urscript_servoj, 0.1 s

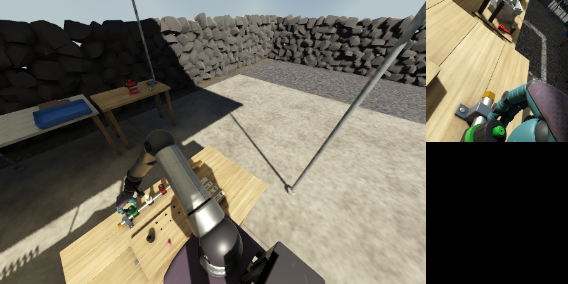R joints 8 67 21 80 29 35 -110, 567 170 67, -1 -2 -100, 6 100 -2, 26, tips 14 25 124, 24 65 125, 6 65 124, -10 40 63, -21 39 57. Torso joints 847. Base. Camera 2 94 887, 51 -53 -68, -72 -69 0
servoj([0.1312, 1.1614, 0.3733, 1.4047, 0.5092, 0.6185, -1.9177])
rq_move(187)
set_thumb([0.014, 0.025, 0.124])
set_index([0.024, 0.065, 0.125])
set_middle([0.006, 0.065, 0.124])
set_ring([-0.010, 0.040, 0.063])
set_little([-0.021, 0.039, 0.057])
set_torso([0.847])
set_base([0.000, 0.000, 0.0000])

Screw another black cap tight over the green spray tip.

servoj([0.2397, 1.1209, 0.5339, 1.6607, 0.7681, 0.0613, -1.7628])
rq_move(229)
set_thumb([0.019, 0.055, 0.113])
set_index([0.022, 0.051, 0.121])
set_middle([0.005, 0.052, 0.120])
set_ring([-0.010, 0.040, 0.060])
set_little([-0.020, 0.039, 0.055])
set_base([0.000, 0.000, 0.0005])
